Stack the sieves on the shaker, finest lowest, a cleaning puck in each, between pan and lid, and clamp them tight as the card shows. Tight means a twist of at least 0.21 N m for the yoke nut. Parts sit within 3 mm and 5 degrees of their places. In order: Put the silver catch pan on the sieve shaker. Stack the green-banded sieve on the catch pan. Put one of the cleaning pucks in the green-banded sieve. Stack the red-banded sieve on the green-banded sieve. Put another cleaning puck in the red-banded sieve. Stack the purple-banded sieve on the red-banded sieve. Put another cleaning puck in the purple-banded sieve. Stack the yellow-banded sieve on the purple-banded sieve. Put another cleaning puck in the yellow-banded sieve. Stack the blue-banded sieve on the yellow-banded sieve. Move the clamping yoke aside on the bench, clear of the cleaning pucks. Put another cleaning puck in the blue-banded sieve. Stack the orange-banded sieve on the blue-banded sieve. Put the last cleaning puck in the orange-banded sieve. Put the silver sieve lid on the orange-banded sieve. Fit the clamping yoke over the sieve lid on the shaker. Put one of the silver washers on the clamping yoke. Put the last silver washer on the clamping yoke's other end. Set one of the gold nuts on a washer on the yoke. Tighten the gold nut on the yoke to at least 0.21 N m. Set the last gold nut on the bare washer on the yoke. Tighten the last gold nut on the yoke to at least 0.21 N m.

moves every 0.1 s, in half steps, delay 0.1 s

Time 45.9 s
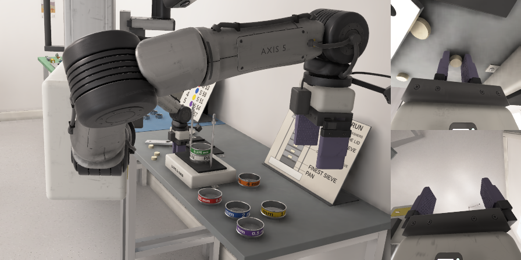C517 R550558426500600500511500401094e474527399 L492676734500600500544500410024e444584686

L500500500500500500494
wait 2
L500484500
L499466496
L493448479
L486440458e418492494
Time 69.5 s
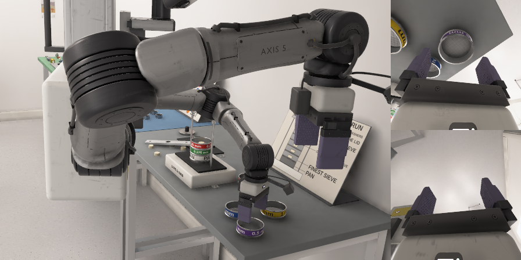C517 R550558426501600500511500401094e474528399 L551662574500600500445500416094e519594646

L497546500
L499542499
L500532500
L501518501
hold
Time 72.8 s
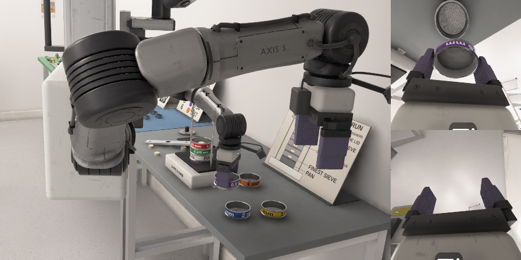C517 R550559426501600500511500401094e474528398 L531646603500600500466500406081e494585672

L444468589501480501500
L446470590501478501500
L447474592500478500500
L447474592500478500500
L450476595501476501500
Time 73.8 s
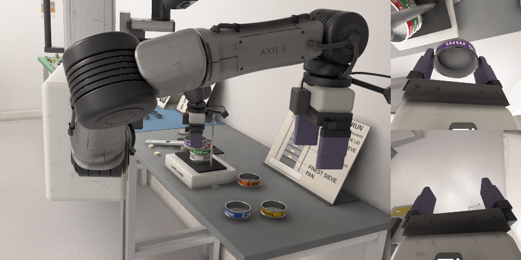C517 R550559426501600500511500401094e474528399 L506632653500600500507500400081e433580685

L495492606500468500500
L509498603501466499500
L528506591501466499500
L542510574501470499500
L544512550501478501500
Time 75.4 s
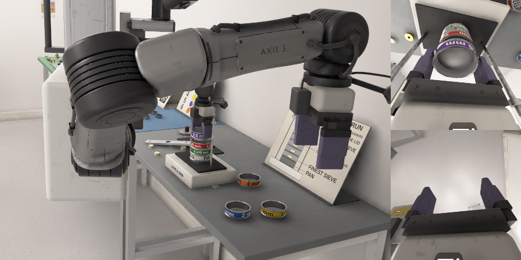C517 R550559426501600500511500401094e474528399 L514636685500600500544500410081e432580685

L500518500
L499514501
L500508500
L500504500
hold
hold
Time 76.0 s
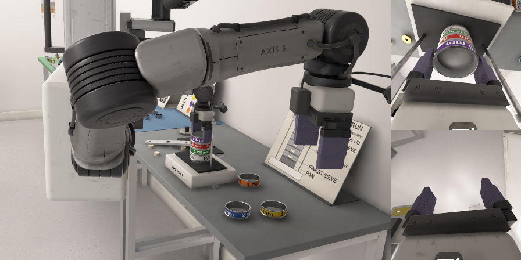C517 R550559426501600500511500401094e474528399 L514640684500600500544500410081e433580685

L500500500
hold
hold
hold
L500500500500500500514
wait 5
L500496500
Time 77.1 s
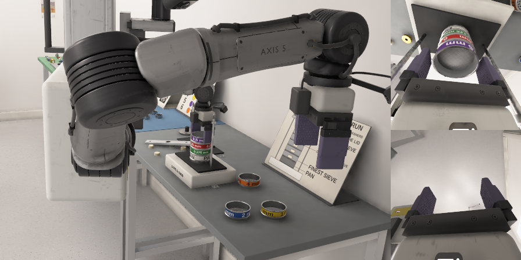C517 R550558426501600500511500401094e474528399 L514640684500600500544500410094e433580685

L500482500
L500470500
L497466500
L489468497499500501460
L470472490499500501460
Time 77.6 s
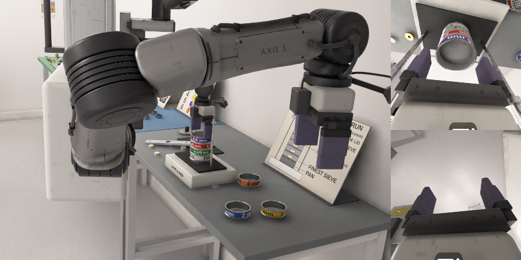C517 R550558426501600500511500401094e474528399 L513634684500600500544500410094e432580685

L451480487500502500460
L431488490500504500460
L421498500500504500463
L416512524500504500500e421500477
L419526546e427502474
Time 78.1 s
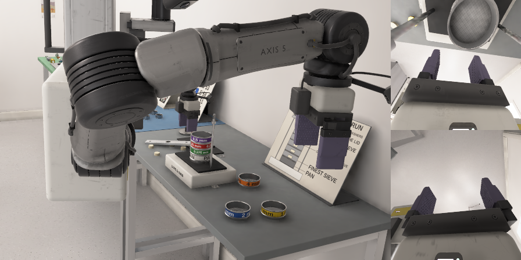C517 R550559426501600500511500401094e474528399 L498630683500600500542500409056e418578682

L429538562e445502479
L439546572
L449550576
L456554578500498500500
L463558579
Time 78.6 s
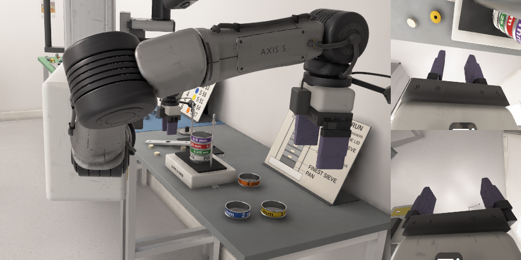C517 R550559426501600500511500401094e474528399 L481642701500600500541500409042e405578677

L467562580500498500500e514510509
L470562580501496501500e520512511
Re501502499 L471560579e528514511
L474558573
L479550564501498499500
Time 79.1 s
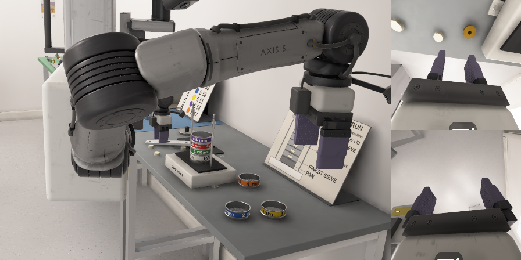C517 R550558426501600500511500401094e474528399 L472658722500600499544500410042e409580679

L486536545
L493522530
hold
hold
hold
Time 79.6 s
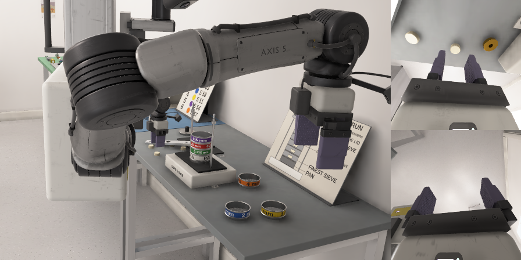C517 R550559426501600500511500401094e474528399 L469665730500600500544500410042e415582681

L500500500
L500504500
L499516501500498500500
L497528500
L497538500
L497542500500500500477
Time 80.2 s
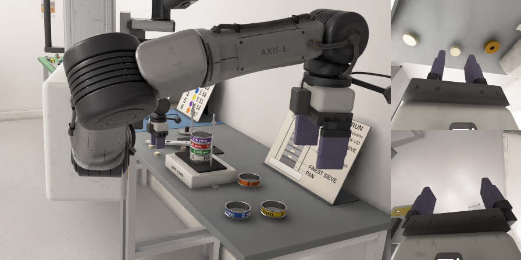C517 R550559426501600500511500401094e474528399 L469668731500600500545500411042e417582682

L500538500
L500528500
hold
hold
hold
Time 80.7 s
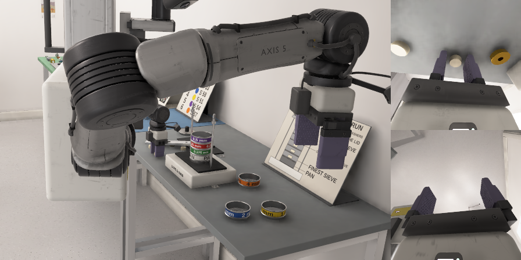C517 R550558426501600500511500401094e474528399 L469676730500600500545500411032e421583683

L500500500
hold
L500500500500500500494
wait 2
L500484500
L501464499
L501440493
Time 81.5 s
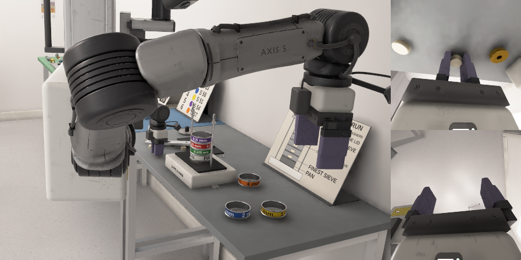C517 R550558426501600500511500401094e474528399 L469673730500600500545500411023e420583683

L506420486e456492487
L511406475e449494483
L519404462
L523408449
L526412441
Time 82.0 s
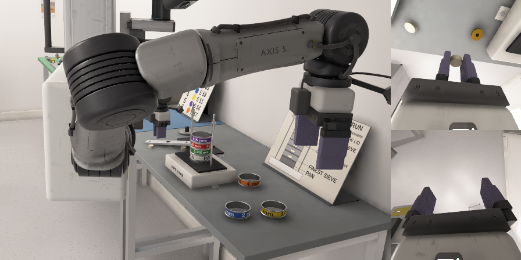C517 R550559426501600500511500401094e474528399 L472651724501600501545500411024e409580679

L531418435499500501500
L537424429e490498496
L544428428
L550432428
L557440430
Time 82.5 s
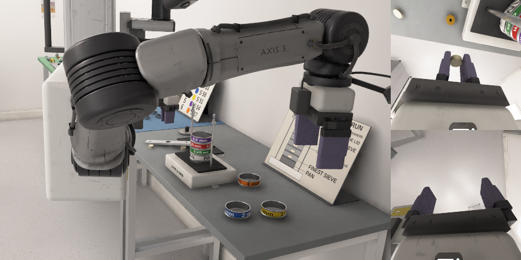C517 R550558426501600500511500401094e474528399 L481630707500600501545500411023e404578677

L565446430
L575460431
L585476438
L591498452
L589518465
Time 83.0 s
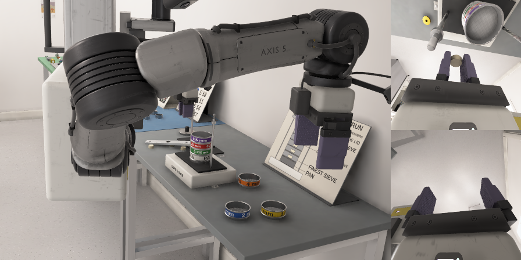C517 R550559426500600500511500401094e474528399 L500620689500600500545500411023e416577682

L572542476
L550558485
L525564492
L508564497
L500556500
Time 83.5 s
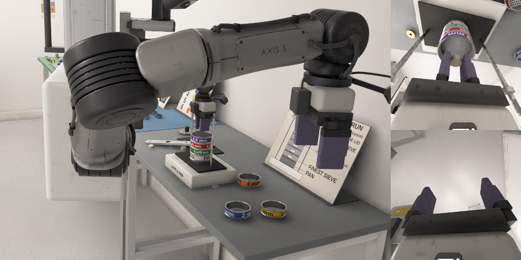C517 R550558426500600500511500401094e474528399 L514633684500600500545500411023e432578685

L500542500
L500522500
L500508500
hold
hold
L500502500500500500514
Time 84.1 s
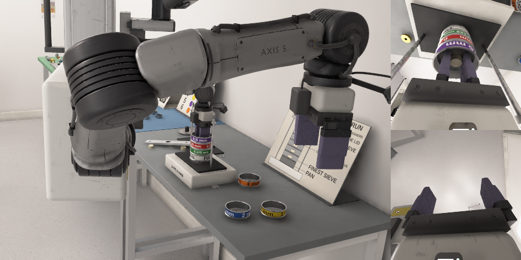C517 R550559426501600500511500401094e474528399 L514640684500600500545500411023e433579685

L500502500500500500508
hold
L500500500
L500490500
L500476500
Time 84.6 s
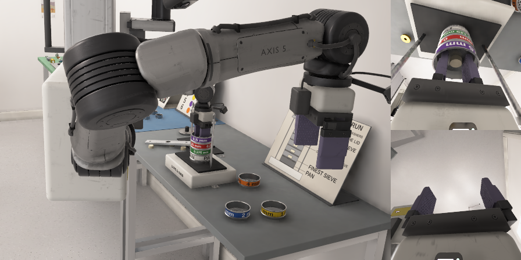C517 R550559426501600500511500401094e474528399 L514640684500600500545500411031e433579685

L497466500
L496466499
L489472489500502500540
L473480473500504500540e475502497
L455486457500504500540e455500494
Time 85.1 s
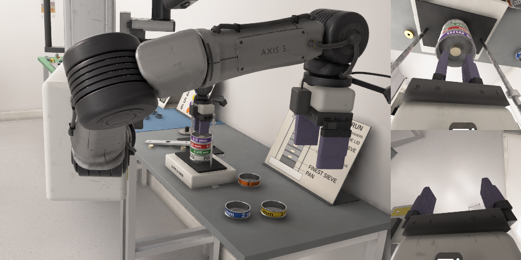C517 R550558426501600500511500401094e474528399 L512632683500600500544500410031e431578685

L444492446500506500540e448500490
L451498433500506500540
L471502419499506501540
L500504409499504501540
L530508405499504501532
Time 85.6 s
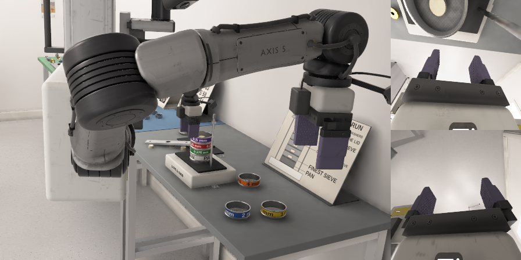C517 R550559426500600500511500401094e474528399 L501631666500600500540500408067e421578683

L553510405
L565510410
L572510417
L577512421
L581514423e626512491
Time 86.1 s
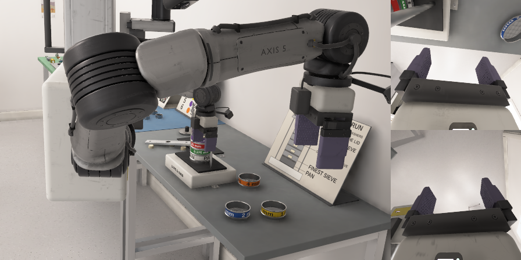C517 R550558426500600500511500401094e474528399 L516634642499600500539500408094e444581686

L584514425
L587514431
L588516435
L588518438499498499500
L591522441
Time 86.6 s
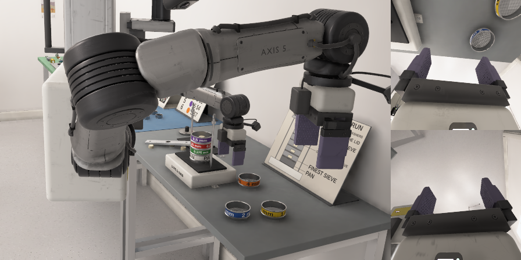C517 R550558426500600500511500401094e474528399 L539638624499600500539500408094e476584680

L592528445501496499500
L592534448e589516445
L585542455500496500500e578516445
L575550465499496499500
L564556476499496499500
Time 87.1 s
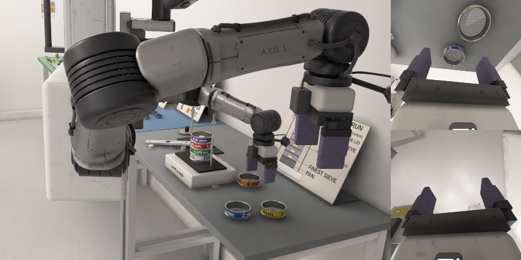C517 R550558426500600500511500401094e474528399 L562647610499600500542500409094e501589666

L552558482501496499500
L542554489501496499500
L530546493
L517530500
L507514501
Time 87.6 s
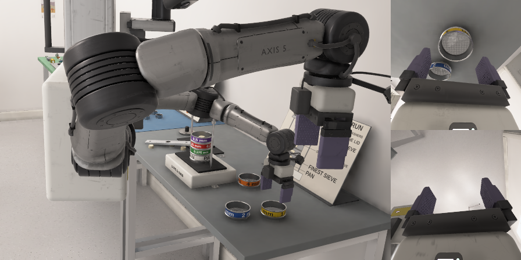C517 R550558426500600500511500401094e474528399 L574660606499600500545500411094e511596656

hold
hold
L499500501500498500500
hold
hold
L497512500
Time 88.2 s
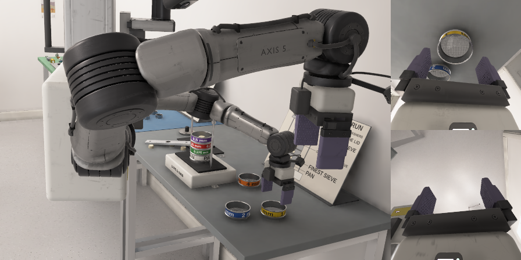C517 R550559426501600500511500401094e474528399 L574661606500600500545500411094e511597655

L497526500500502500500
L494540500
L497546500
L500542500
L500532500e503508494
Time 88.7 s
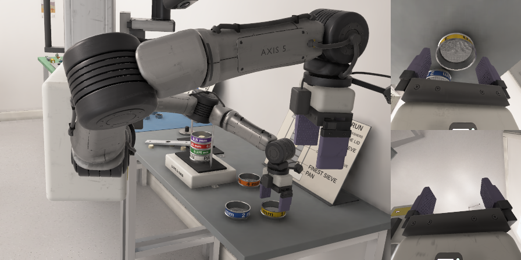C517 R550559426501600500511500401094e474528399 L573668606500600500544500410094e511601655

L500516500
hold
L500500500
L500500500500500500480
hold
L500500500
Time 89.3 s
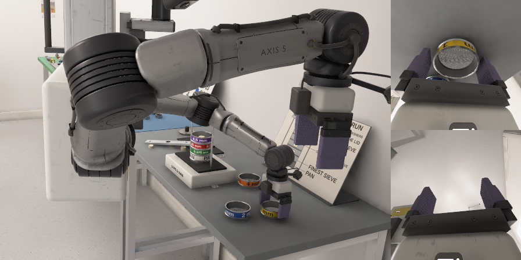C517 R550558426501600500511500401094e474528399 L573673606500600500545500410094e511602654

hold
hold
hold
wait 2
L500484500500500500490
L500464500
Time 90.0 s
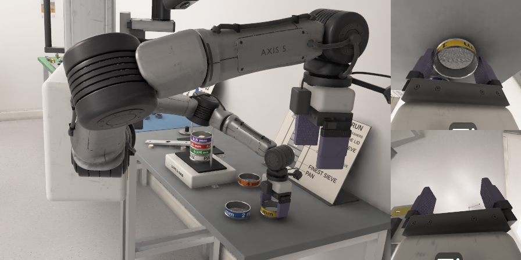C517 R550559426501600500511500401094e474528399 L573672606500600500545500410082e511602654

L499444504
L497434511
L494428520
L490426530
L484426547
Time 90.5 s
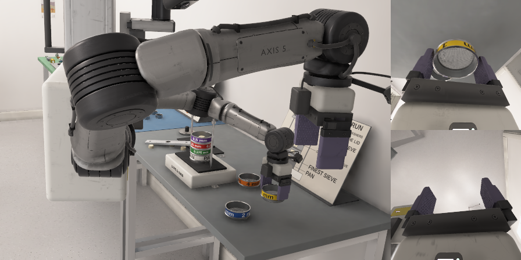C517 R550558426501600500511500401094e474528399 L572657609500600500545500410082e509596658

L479428561500498500500e462458541
L471430576
L467436586
L461446592
L457452593500498500500
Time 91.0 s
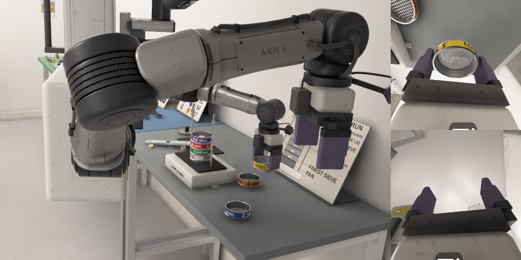C517 R550559426501600500511500401094e474528399 L565639627501600500545500411082e498586669

L456458597
L454462599501498501500
L450468597500498503500e428478532
L449470596
L444474597500498500500
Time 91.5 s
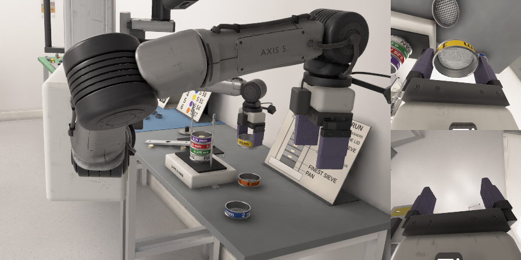C517 R550558426501600500511500401094e474528399 L553628653500600500547500412082e478581680

L440480596
L436484592
L430488589
L422492580
L413498569
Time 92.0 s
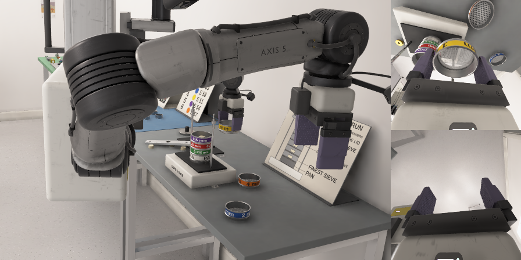C517 R550558426501600500511500401094e474528399 L536624677500600500547500412082e457580685

L409508545500502500500
L411514521500504500500
L429516503500504500500
L453512493500504500500
L479506493
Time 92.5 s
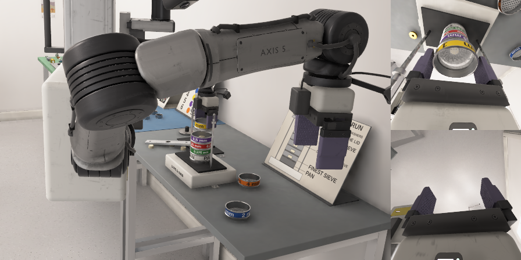C517 R550559426500600500511500401094e474528399 L515627685501600500545500411082e434579685

L494502497
hold
hold
L500510500
L500520500
L500524500
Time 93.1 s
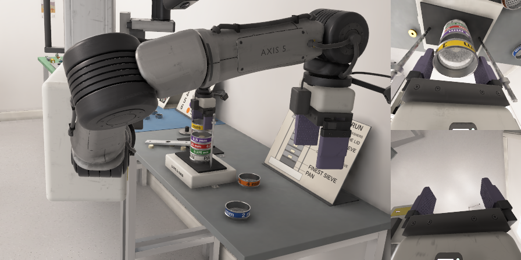C517 R550559426501600500511500401094e474528399 L513628685500600500544500410082e432579685

L500522500501500501500
L501518501
L501516501
L500510500
hold
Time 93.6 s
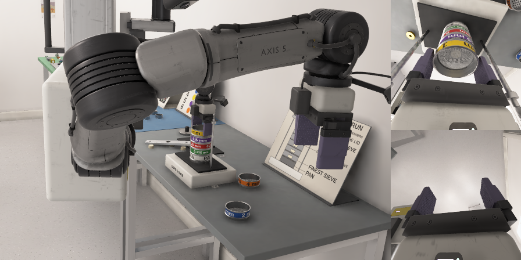C517 R550558426501600500511500401094e474528399 L514633685500600500544501410082e432579685

hold
L500502500500500500514
hold
hold
hold
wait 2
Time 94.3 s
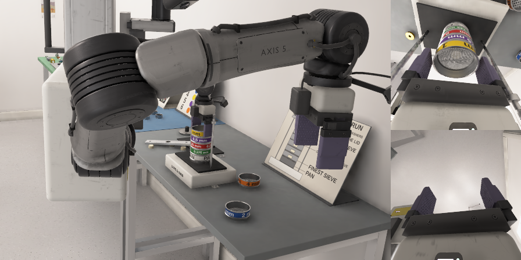C517 R550559426501600500511500401094e474528399 L514634685500600500545500410094e432579685

L500490500
L500474500
L499460499
L493452496500498500500
L479454490500494500460
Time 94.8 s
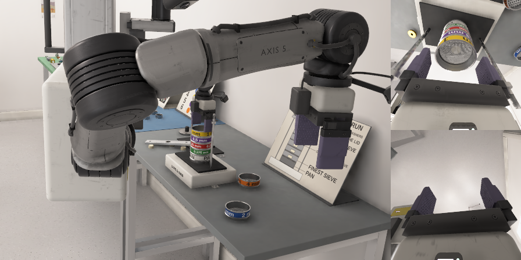C517 R550558426501600500511500401094e474528399 L513628684500600500545500410094e432579685

L460464480500490500460e460502494
L451476476500488500460e453504493
L453486476499488501500
L470492484499492501460
L486498494499496501460
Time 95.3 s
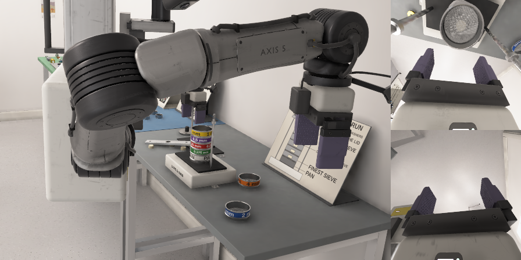C517 R550558426501600500511500401094e474528399 L503620679500600500553500415078e423579683

hold
L500500500500500500500
hold
hold
hold
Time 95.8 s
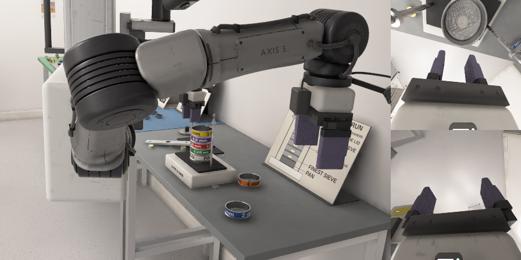C517 R550558426501600500511500401094e474528399 L502620679500600500553500415043e421578683

B499502504
B497509516
B494518534
B491527551
B489534562
B490538567
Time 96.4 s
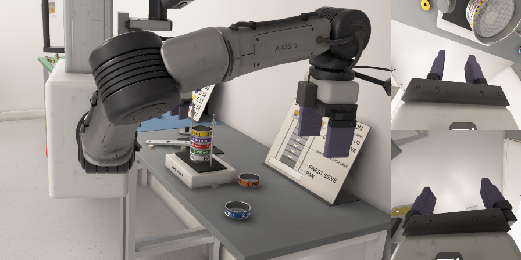C517 R556558442501600500519500402094e483528408 L487620690500600500560500420043e405578687

B492538567
B494534562
B496528552
B499520537
B500510518
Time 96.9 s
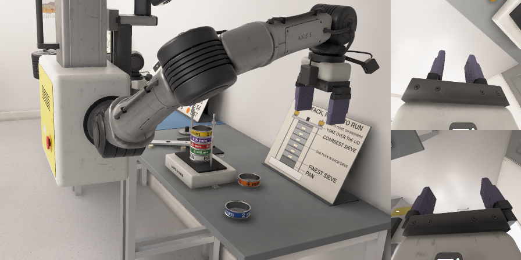C517 R566559489500600500541500409094e503528439 L442620714500600500577500436043e364578692

hold
hold
hold
hold
hold
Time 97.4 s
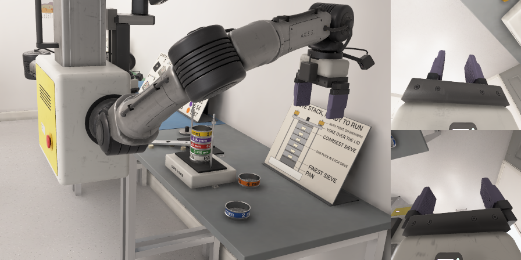C517 R567558495500600500544500410094e506528443 L436620716500600500579500439043e358579692

hold
hold
hold
L507510510500498500500
L514524520500494500500
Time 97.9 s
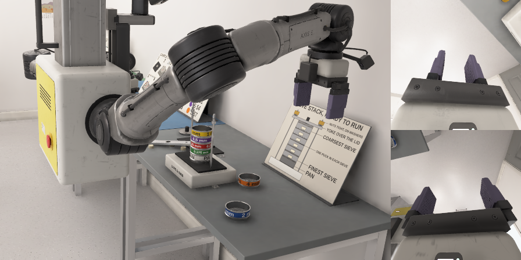C517 R567558495500600500544500410094e506528443 L436620717500600500579500439043e358578692

L524544535500490500500
L532558550501488499500
L541570558501484499500
L544574561500482500500
L544576564500484500500
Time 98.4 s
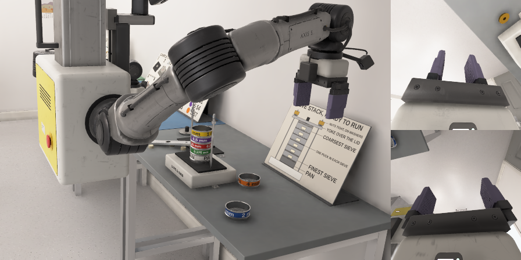C517 R567559495500600500544500410094e506528444 L443632727500600500584500446043e367579698

L542576565501484499500
L542578565503482500500
L544576564503482500500
L542572560501484499500
L538566555501486499500
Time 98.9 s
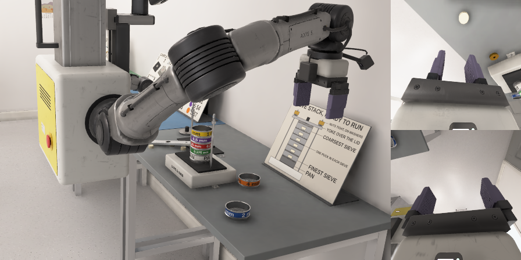C517 R567559495500600500544500410094e506528444 L454653743500600500592500460043e386584705

L528552543500488500500
L520534528500492500500
L508516514
Le507494501
hold
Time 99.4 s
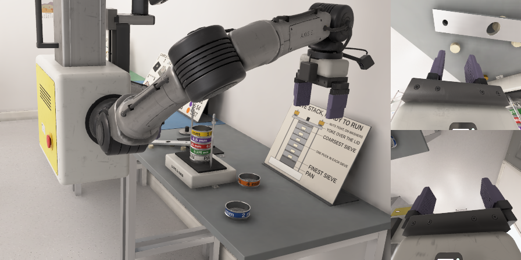C517 R567558495500600500544500410094e506528444 L461664753500600499595500468043e399590708

hold
hold
L500512500
L500524500
L499538499
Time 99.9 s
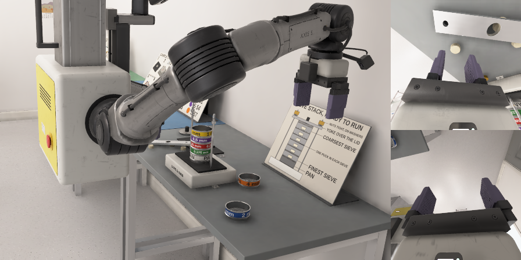C517 R567559495500600500544500410094e506528443 L461665753500600500595500468043e400589708

L499544499503500500477
L500542500
L500530500500500500500
L500516500
hold
